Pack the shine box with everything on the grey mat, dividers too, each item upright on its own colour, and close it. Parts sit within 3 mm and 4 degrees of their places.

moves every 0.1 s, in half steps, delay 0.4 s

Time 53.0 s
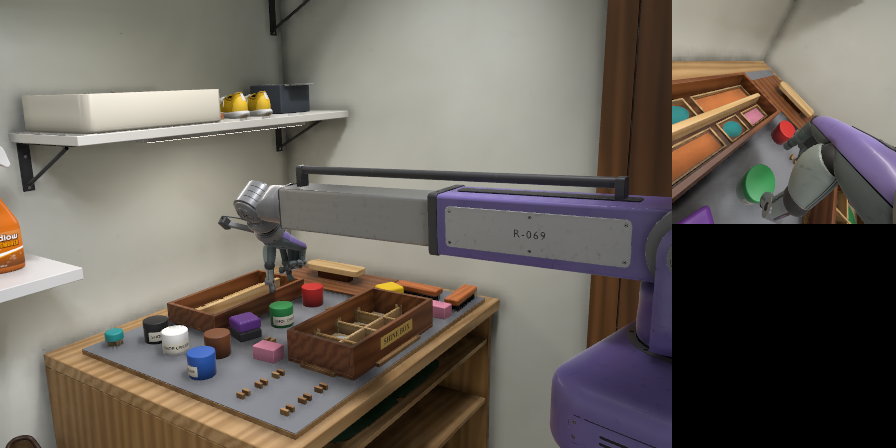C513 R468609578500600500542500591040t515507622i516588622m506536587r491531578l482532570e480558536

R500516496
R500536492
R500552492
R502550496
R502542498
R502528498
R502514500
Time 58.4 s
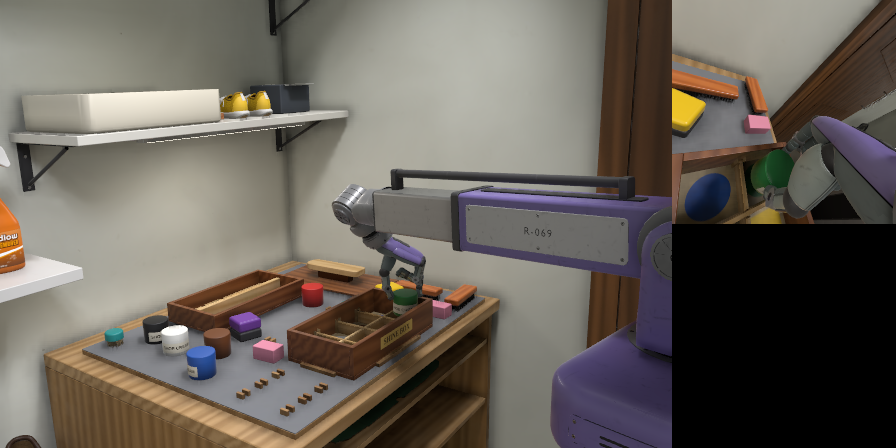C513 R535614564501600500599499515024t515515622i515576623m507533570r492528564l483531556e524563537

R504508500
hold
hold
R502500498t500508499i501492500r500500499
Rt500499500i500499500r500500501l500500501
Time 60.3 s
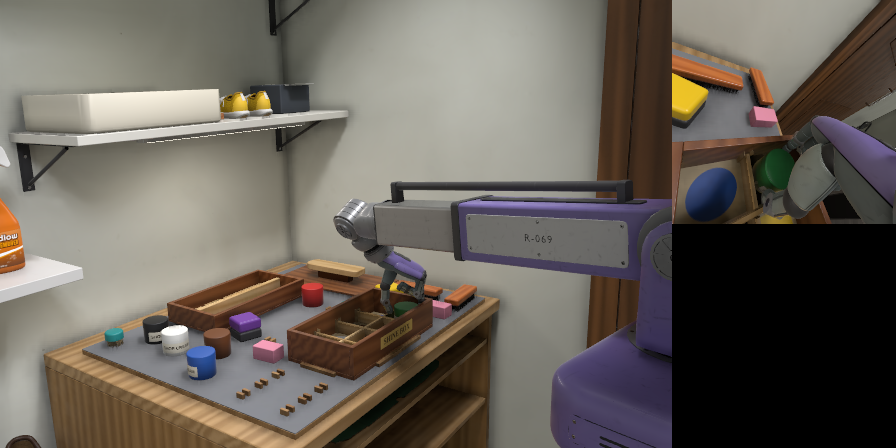C513 R536620564500600500599500515032t515510622i515582623m507533570r492528564l483531556e525568537

R502464502
R500442512500496500500
R499430526500492500500m500500502r500500501l500500502
R494442558500484500500m500500504r500500503
R492464586500478500500m500502508l500500508
R488486603502476500500t500501500m500502509r500502506l501499507
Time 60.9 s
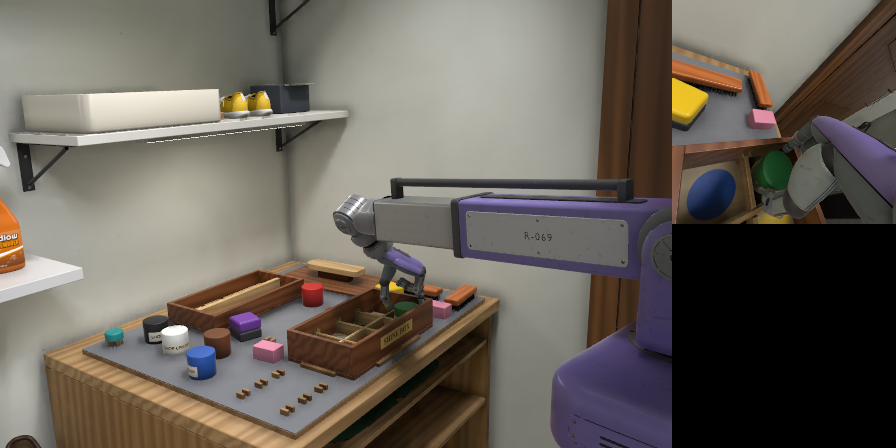C513 R535616564500600500599500515032t515511622i515583623m507533570r492528564l483531556e525562538

R488498605502474500500m500503509r500501506l500500506
R486508605502474500500m500501504r500501505l500500506
R488512603502474502500m500501503
R490514589502480502500m500501503r499501503l500500504
R493512568502486502500r499501503l500501502
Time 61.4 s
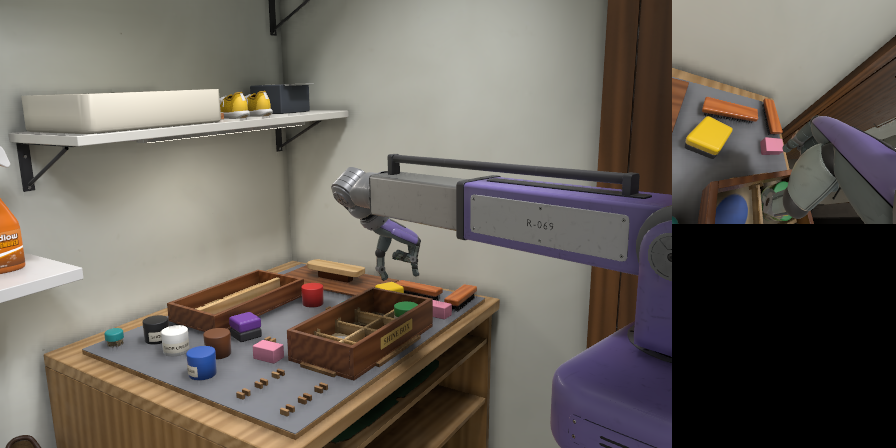C513 R533606583500600500595500531033t515511622i515584623m507534579r492529570l483530563e523555553

R498508538502492500500m500501503l500501502
R501502514r500501502l500501502
Rm500500502
Rl500501502
hold
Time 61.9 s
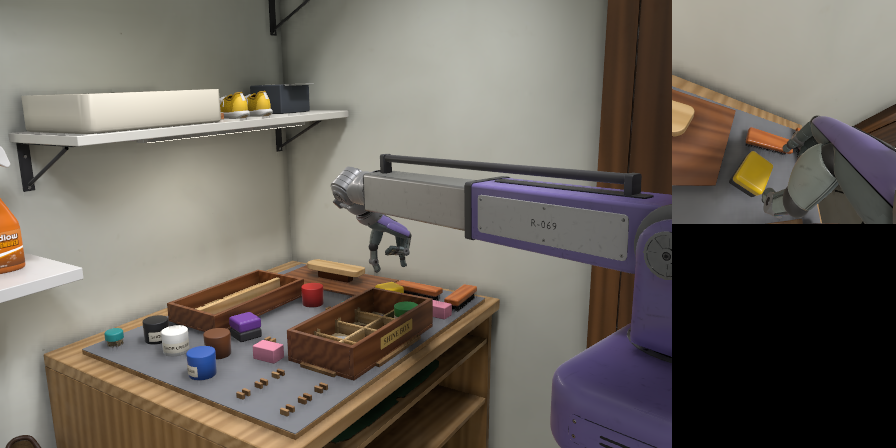C513 R530609605500600500588500547033t515512622i515584623m507536584r491530576l482531568e522558568

hold
hold
R502498498
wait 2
R500508498t500495500i500504500
R500520498
R502526498
R502528498
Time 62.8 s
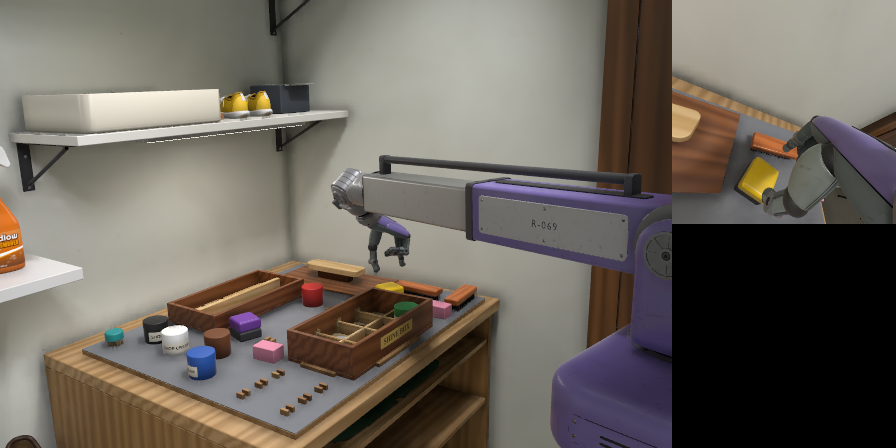C513 R530609606500600500588500548033t515512622i515584623m507536587r491531578l481532570e521558568

R502534498
R502540498500498502500
R502538498
R502528500
R502514500
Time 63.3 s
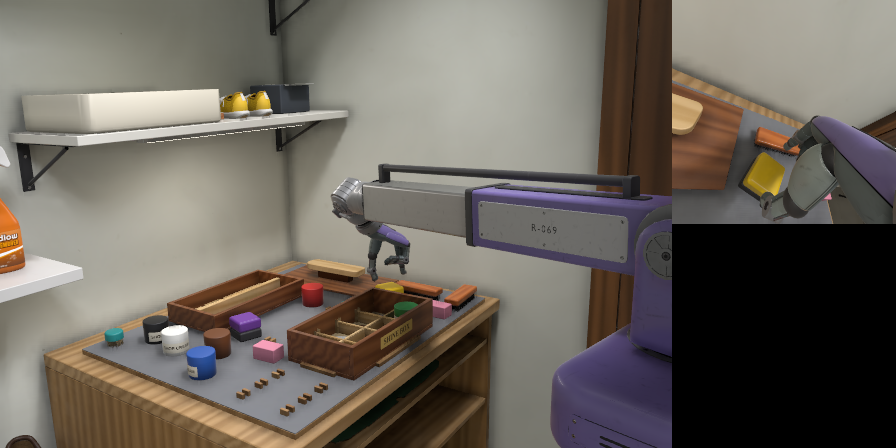C513 R530616606500600500588500548040t516507622i515588622m507536587r491531578l481532570e521564568

hold
R502498498
hold
hold
Rt500504500i500497500
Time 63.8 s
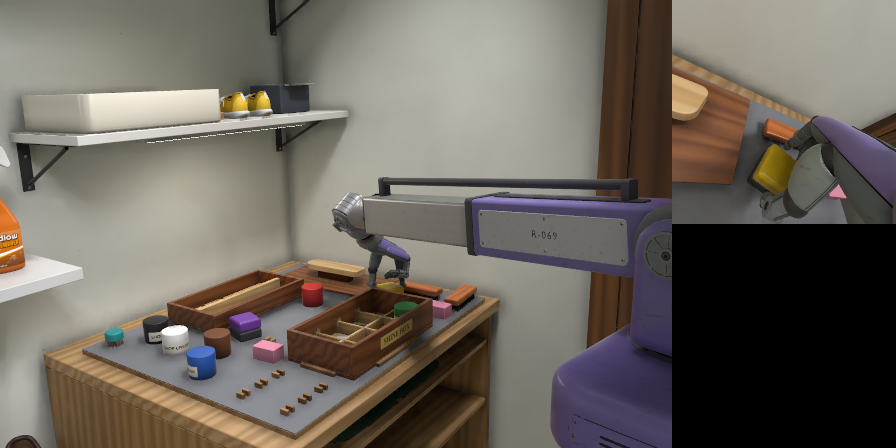C513 R530623606500600500588500548040t516507622i515588622m507536587r491531578l481532570e522570568

Rt500507500i500493501
Rt500510500i500491501
Rt500509500i500489500
Ri500490500
Rt500496500i500501500l501500500
Rt500501499i500498500m500499498r500499497l501500498
Rt501507499i501494500m500498496r500499496l502499496
R502490498t500508499i501492500m500498496r500499496
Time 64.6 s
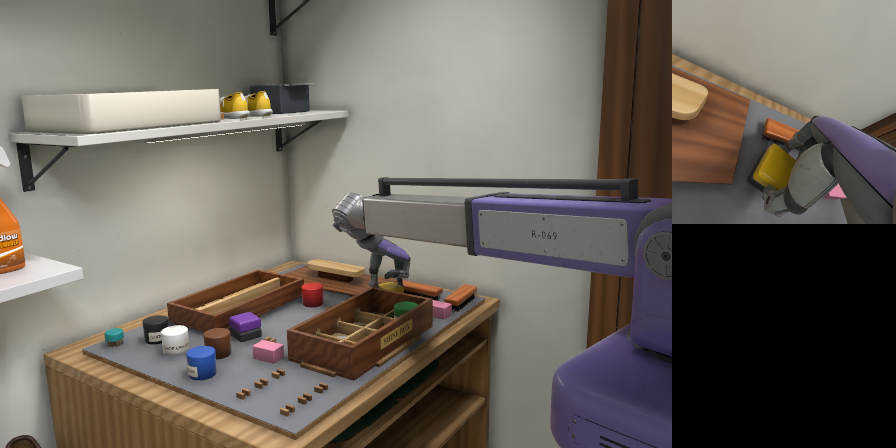C513 R530623606500600500588500548028t515514622i515579623m507536587r491531578l481532570e522570568

R502474498t500511498i501489499m500498496r500499496l502500496
R502452496i500489499m500498496r500499496l502500496
R502430492500496500500m500498496r500499496
R499418474500490500500t501514498i501486498m500499496r500499496l501499496
R498422448500486500500m500499496r500499496l500499496
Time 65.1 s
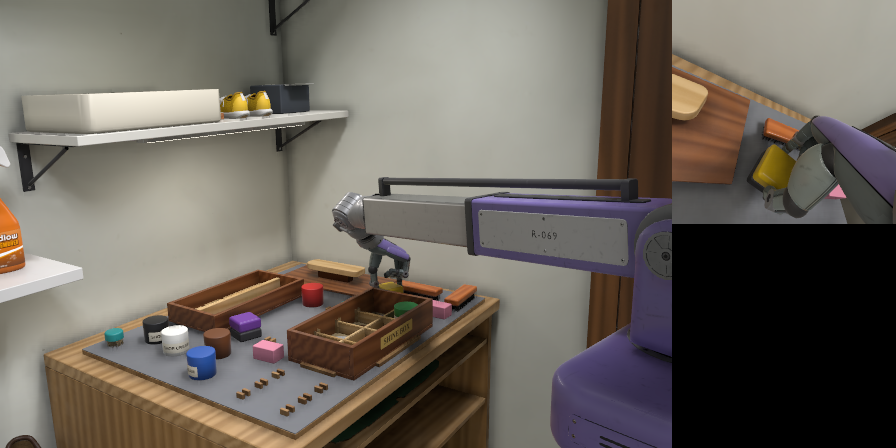C513 R530622606500600500588500548026t515514622i516578623m507534583r492530575l483531566e522568568

R495434424500482500500m500499496r500499496
R494450410500480500500i501488499m500499496r500499496l500500497
R494466400500478500500m500499496r500499496
R494478398500476500500
R492488394498476500500
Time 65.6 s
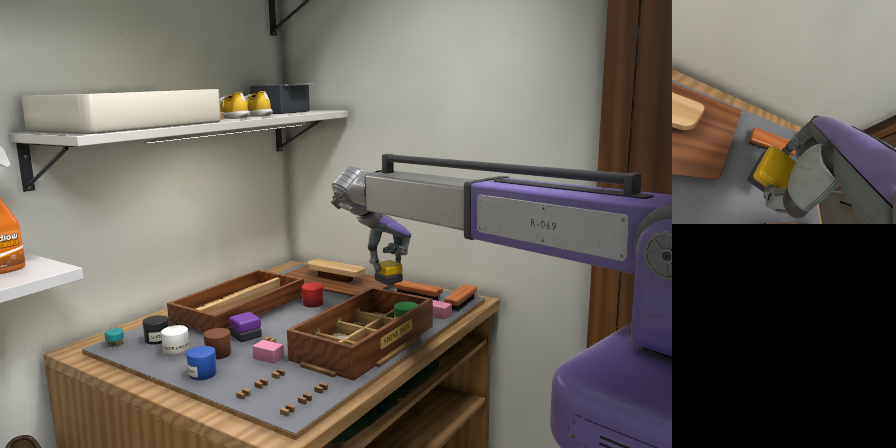C513 R529605598499600500584500555022t515516622i515574623m507532577r492529570l484530560e523553557

R492496394498478500500m500501498r500501498l500501499
R494504396500480500500
R494510396500480500500
R494518410498484500500m500501498r500501498
R495526432498488500500
